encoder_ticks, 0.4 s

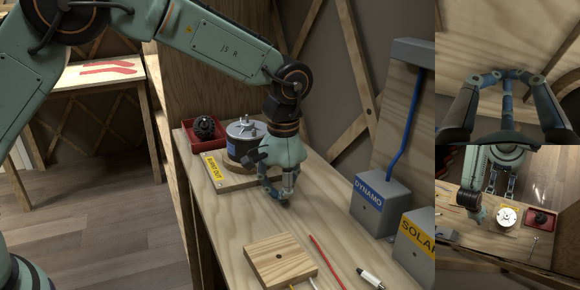R joints 0 27 84 1 58 -81, 538 4 16, 0 1 -100, 17 99 1, 5, tips 0 -11 146, 8 5 146, -9 5 146. Torso joints 151. Base. Camera 286 -496 442, 21 85 -48, 96 -27 -6
2047,2353,3001,2057,2707,1131,5,0,-11,146,8,5,146,-9,5,146,151,0,0,2048

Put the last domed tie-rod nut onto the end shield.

2040,2336,2983,2050,2743,1103,0,0,-1,141,-5,-3,138,3,-2,139,151,0,0,2048
